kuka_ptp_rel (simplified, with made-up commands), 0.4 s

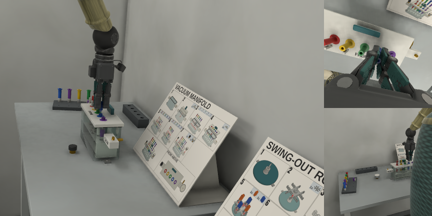R joints 148 18 5 118 -34 -35 32, 640 -287 187, 0 0 -100, -14 -99 0, 6. Torso joints 700. Camera 124 -1520 576, 51 82 -28, 86 -50 10

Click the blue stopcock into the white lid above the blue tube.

PTP_REL {A1 -0.21, A2 0.04, A3 -0.22, A4 0.09, A5 -0.13, A6 0.37, A7 -0.06}
GRIP(0.1)
